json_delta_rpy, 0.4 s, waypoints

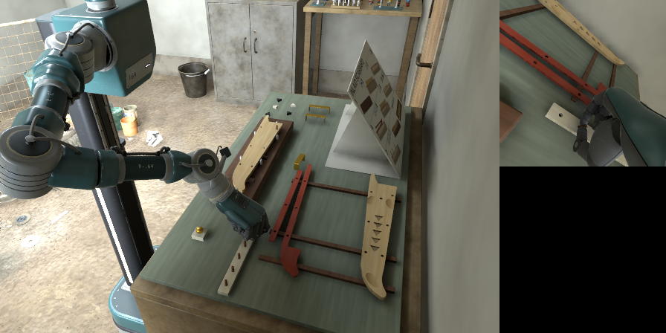R 507 -239 22, -1 1 -100, 100 -1 -1, 0, tips 18 37 106, 19 55 108, 7 44 66, -10 40 60, -21 40 54. Base. Camera 747 -845 700, -29 76 -59, 94 32 -4

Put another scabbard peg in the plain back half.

{"arm": {"position": {"x": -8.7, "y": 34.5, "z": 33.8}, "rotation": {"roll": 0.0, "pitch": -0.1, "yaw": 0.1}, "thumb": {"thumb_x": 0.5, "thumb_y": 1.6, "thumb_z": -1.5}, "index": {"index_x": 0.2, "index_y": -5.1, "index_z": -2.1}, "middle": {"middle_x": 0.0, "middle_y": 1.0, "middle_z": -1.5}, "ring": {"ring_x": 0.0, "ring_y": 1.4, "ring_z": -2.1}, "little": {"little_x": 0.2, "little_y": 0.5, "little_z": -1.3}}, "base": {"forward": -0.1, "left": 0.0, "turn_left": 0.0}}
